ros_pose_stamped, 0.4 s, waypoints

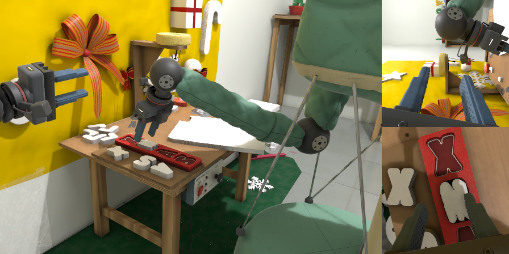R 537 193 467, 38 1 -93, 2 -100 -1, 49. L 513 407 661, -3 -100 7, 25 -7 -97, 41. Camera -75 787 827, 56 -75 -36, -79 -61 5
right_pose: {position: {x: 0.5367, y: 0.1930, z: 0.4670}, orientation: {x: -0.981, y: -0.008, z: -0.193, w: 0.005}}
right_gripper: {position: 0.0488}
left_pose: {position: {x: 0.5135, y: 0.4068, z: 0.6610}, orientation: {x: 0.095, y: 0.675, z: -0.727, w: 0.083}}
left_gripper: {position: 0.0406}

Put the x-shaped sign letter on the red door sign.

right_pose: {position: {x: 0.5426, y: 0.2215, z: 0.4762}, orientation: {x: -0.971, y: 0.035, z: -0.235, w: -0.007}}
right_gripper: {position: 0.0490}
left_pose: {position: {x: 0.5141, y: 0.4067, z: 0.6604}, orientation: {x: 0.095, y: 0.675, z: -0.727, w: 0.082}}
